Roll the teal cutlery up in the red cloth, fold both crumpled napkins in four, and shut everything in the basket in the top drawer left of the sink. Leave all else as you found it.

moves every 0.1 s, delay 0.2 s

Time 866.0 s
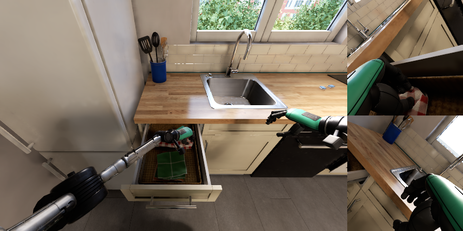C542 R602598339484593534460462584041t515518624i521575626m504575625r487575622l472578609e629530227 L522651364526594521426534442013t515468624i521439625m504439626r487439621l472437609e443591276 E500539

L495478495
L492476492
L486474487
L481472483
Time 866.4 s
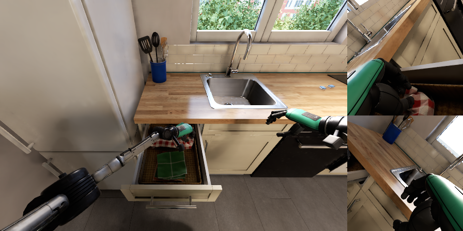C542 R602598339484593534460462584041t515518624i521575626m504575625r487575622l472578609e629530227 L521643363527594522426535442012t515467624i521439625m504439626r487439621l472437609e437591275 E500539

L476471480
L474470478
L473472476
L473474475499499500500
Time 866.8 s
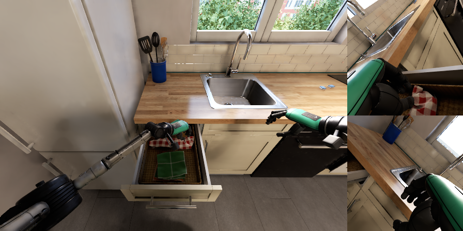C542 R602598339484593534460462584041t515518624i521575626m504575625r487575622l472578609e629530227 L515634358527594522426535442012t515467624i521439625m504439626r487439621l472437609e426592271 E500539

L472479473499497500500
L470485471499496500500
L469490469499495501500
L468492468499494501500
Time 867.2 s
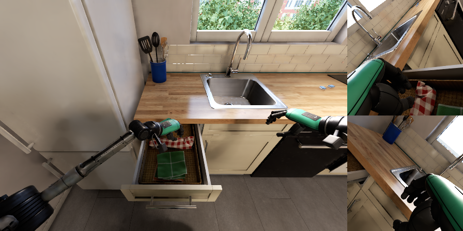C542 R602598339484593534460462584041t515518624i521575626m504575625r487575622l472578609e629530227 L503621347527594522428535440012t515467624i521439625m504439626r487439621l472437609e412592263 E500539

L468494468499494501500
L468495468499494500500
L468494468499493500500
L468494467498493501500
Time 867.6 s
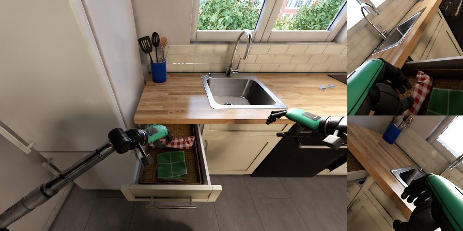C542 R602598339484593534460462584041t515518624i521575626m504575625r487575622l472578609e629530227 L490618334524594524433534434012t515467624i521439625m504439626r487439621l472437609e399590250 E500539

L468494467498493501500
L468495468499493501500
L470495470499494501500
L473496473499494501500
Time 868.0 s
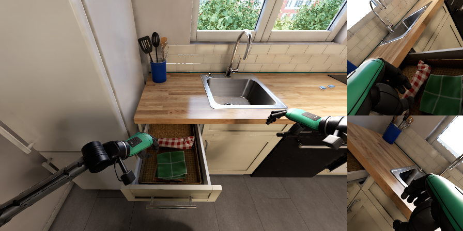C542 R602598339484593534460462584041t515518624i521575626m504575625r487575622l472578609e629530227 L477615321521595525439533428012t515467624i521439625m504439626r487439621l472437609e387582236 E500539

L479497479
L486498486499497500500
L493499494
L498500498
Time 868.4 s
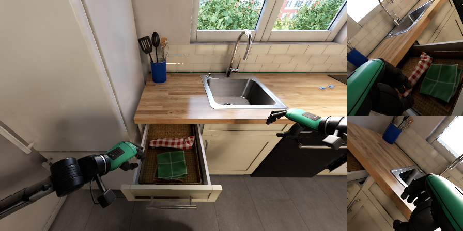C542 R602598339484593534460462584041t515518624i521575626m504575625r487575622l472578609e629530227 L466613310518595526445532423012t515467624i521439625m504439626r487439621l472437609e378567225 E500539

hold
hold
L495503500501500500500
L488508500
L478516500502500498500
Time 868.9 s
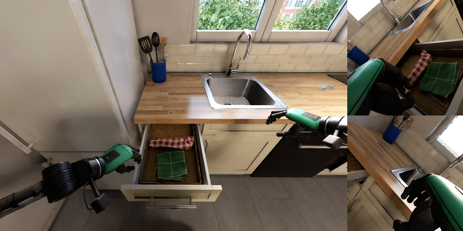C542 R602598339484593534460462584041t515518624i521575626m504575625r487575622l472578609e629530227 L464613308518595526446531422012t515467624i521439625m504439626r487439621l472437609e377564223 E500539

L471521499504500497500
L465526498505500497500
L463528497505499497500
L464530494506498496500
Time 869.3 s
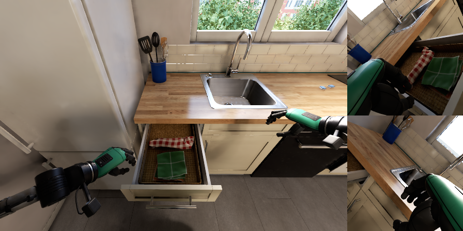C542 R602598339484593534460462584041t515518624i521575626m504575625r487575622l472578609e629530227 L457619308520594529447535423012t515467624i521439625m504439626r487439621l472437609e375558219 E500539

L468532490507498496500
L472535484508496495500
L477537480508495495500
L483535477508494495500
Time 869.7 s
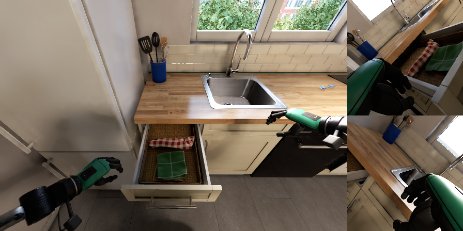C542 R602598339484593534460462584041t515518624i521575626m504575625r487575622l472578609e629530227 L444629306524590536450543425012t515467624i521439625m504439626r487439621l472437609e378559208 E500539

L489530477509493496500
L496525477509490496500
L503520477508489496500
L508517477507488497500
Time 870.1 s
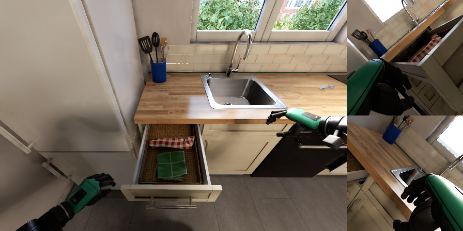C542 R602598339484593534460462584041t515518624i521575626m504575625r487575622l472578609e629530227 L435644298527582550460557428012t515467624i521439625m504439626r487439621l472437609e388570193 E500539

L510515477507488497500
L511514478507488497500
L513513480507489498500
L517511485506491498500
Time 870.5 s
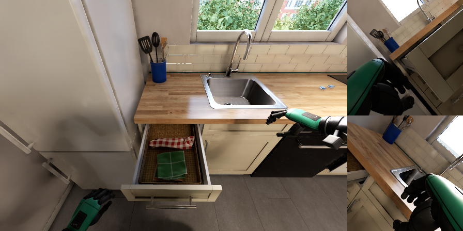C542 R602598339484593534460462584041t515518624i521575626m504575625r487575622l472578609e629530227 L437651289521575563474566430012t515467624i521439625m504439626r487439621l472437609e407578179 E500539

L521508490504494499500
L525505496502497499500
L527503499
L528502502
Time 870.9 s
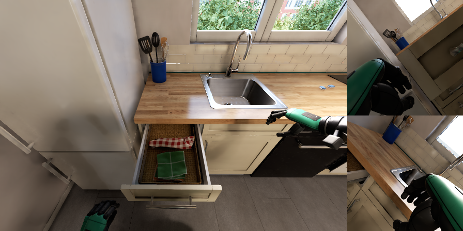C542 R602598339484593534460462584041t515518624i521575626m504575625r487575622l472578609e629530227 L443656283515569571485573433012t515467624i521439625m504439626r487439621l472437609e423583173 E500539

L525502503
L520501505
L514501506
L508500507e499504504
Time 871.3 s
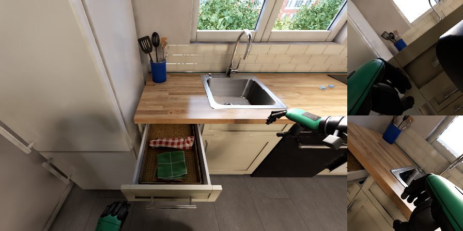C542 R602598339484593534460462584041t515518624i521575626m504575625r487575622l472578609e629530227 L453657283514568572486573433012t515467624i521439625m504439626r487439621l472437609e430585173 E500539

L503500505e495503504
Le495501502
L500500501
hold
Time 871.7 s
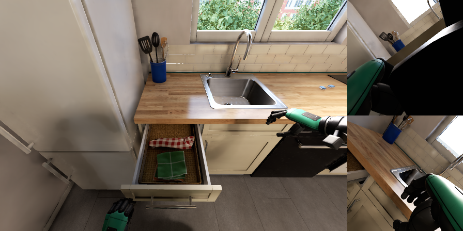C542 R602598339484593534460462584041t515518624i521575626m504575625r487575622l472578609e629530227 L458657285514568572486573433012t515467624i521439625m504439626r487439621l472437609e431587174 E500539

hold
L500500501
L500500502
L500500505
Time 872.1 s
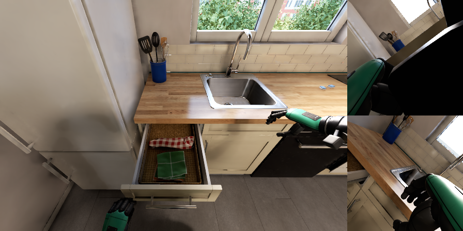C542 R602598339484593534460462584041t515518624i521575626m504575625r487575622l472578609e629530227 L458657286514568572486573433012t515467624i521439625m504439626r487439621l472437609e431587175 E500539

L500499507
L500499509
L500499510
L500500511
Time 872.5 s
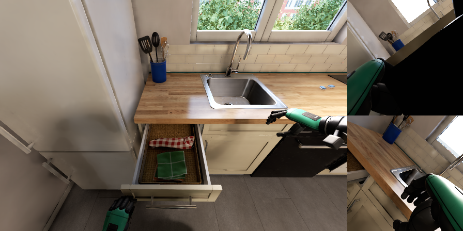C542 R602598339484593534460462584041t515518624i521575626m504575625r487575622l472578609e629530227 L458657288514568572486573433012t515467624i521439625m504439626r487439621l472437609e431588175 E500539

L499500515m500498500
L499500519500499500500
L499500523499499500500m500497500
L500500525
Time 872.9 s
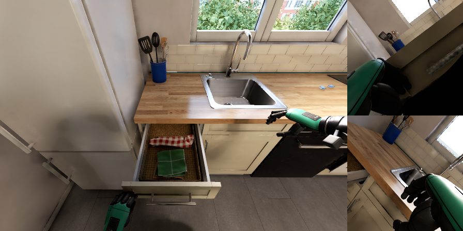C542 R602598339484593534460462584041t515518624i521575626m504575625r487575622l472578609e629530227 L458657293514568572486573433011t515467624i521439625m504442625r487440621l472437609e431590178 E500539

L499500526m499496501r500499501
L499500525m499496502
L499500525m499495502r500499501
L500500525
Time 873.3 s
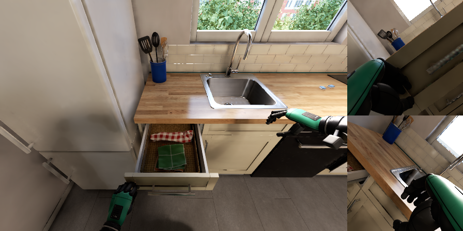C542 R602598339484593534460462584041t515518624i521575626m504575625r487575622l472578609e629530227 L458657302514569571487573433012t515467624i521439625m504441624r487439622l472437609e431595183 E500539

L499500526499499500500r500500499
L499500526m500496502
L499499525m500496502
L500499525
